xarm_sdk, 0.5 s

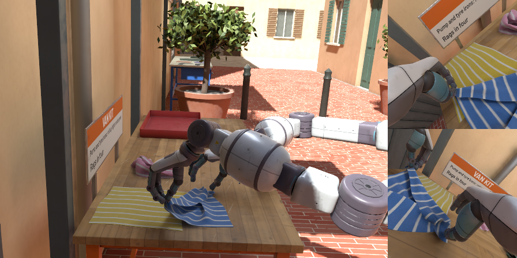R 909 -145 897, 40 0 -92, 92 1 40, 59, tips 21 19 153, 30 98 154, 6 98 155. L 1033 95 938, 1 1 -100, -98 21 -1, 0, tips 22 -54 150, 30 -71 154, 6 -66 152. Base. Camera 963 1219 1459, -1 -97 -26, -100 -1 4
right.set_servo_cartesian([909.3, -145.3, 897.0, 156.4, 0.0, 90.5])
right.set_gripper_position(422)
right.move_thumb(20.9, 18.6, 153.1)
right.move_index(30.1, 98.1, 154.4)
right.move_middle(5.8, 98.2, 154.7)
left.set_servo_cartesian([1033.5, 94.7, 937.6, -179.6, 0.7, -102.0])
left.set_gripper_position(0)
left.move_thumb(22.4, -53.7, 150.5)
left.move_index(29.8, -70.5, 153.9)
left.move_middle(5.6, -66.1, 152.2)
base.move(0.0, 0.0, 0.0)

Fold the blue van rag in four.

right.set_servo_cartesian([910.9, -144.2, 881.5, 156.4, 0.0, 90.5])
right.set_gripper_position(428)
right.move_thumb(21.0, 18.1, 153.1)
right.move_index(30.0, 98.5, 154.4)
right.move_middle(5.8, 98.5, 154.7)
left.set_servo_cartesian([1033.5, 94.8, 937.5, -179.6, 0.7, -102.0])
left.set_gripper_position(3)
left.move_thumb(24.2, -71.1, 143.2)
left.move_index(29.1, -54.2, 147.2)
left.move_middle(6.0, -62.4, 150.5)
base.move(0.1, -0.1, 0.0)
